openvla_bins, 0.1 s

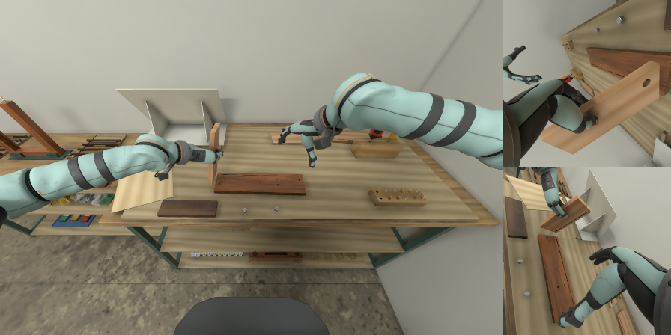R 118 -40 469, 0 69 72, -57 -59 57, 81, tips 13 -17 99, 18 96 100, 3 97 101. L -129 -49 580, 7 -27 96, -98 -21 2, 9, tips 11 -28 104, 15 -49 104, 3 -50 106. Base. Head 0 42. Camera 585, 0 -69 -72

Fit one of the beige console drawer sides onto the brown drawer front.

128 128 128 128 128 128 255 128 128 128 128 128 128 128 128 128 128 128 128 130 129 126 0 128 128 128 128 128 128 128 128 128 128 128 128 128 128
